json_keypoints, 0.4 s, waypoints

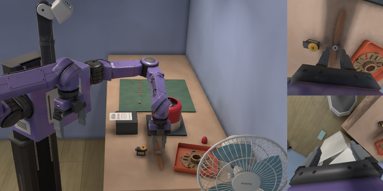R 375 -199 1138, 0 0 -100, 0 100 0, 94. L 461 248 854, 0 0 -100, 78 63 0, 35. Base. Camera 1163 -920 1803, -50 74 -45, 82 58 3
{"right": {"points": [374.3, -199.3, 1257.6, 374.6, -256.3, 1137.5, 374.5, -142.3, 1137.6]}, "left": {"points": [460.9, 248.0, 974.0, 482.0, 265.5, 853.9, 439.2, 230.6, 854.0]}, "base": [0.0, 0.0, 0.000]}

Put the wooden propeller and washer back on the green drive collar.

{"right": {"points": [374.4, -199.3, 1257.5, 374.7, -256.2, 1137.4, 374.5, -142.2, 1137.5]}, "left": {"points": [461.2, 248.2, 933.8, 482.5, 265.5, 813.8, 439.7, 230.6, 813.9]}, "base": [-0.3, 0.0, 0.000]}
